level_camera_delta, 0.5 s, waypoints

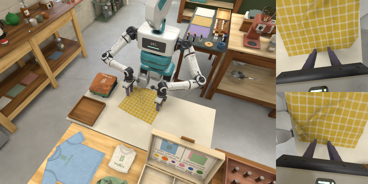R -74 1192 993, -1 100 0, -53 0 -85, 46. L 177 1193 836, -1 100 0, 50 0 87, 46. Base. Camera 2018, 0 76 64, 100 0 0

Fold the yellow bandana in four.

R500515500500500500500 L499514501
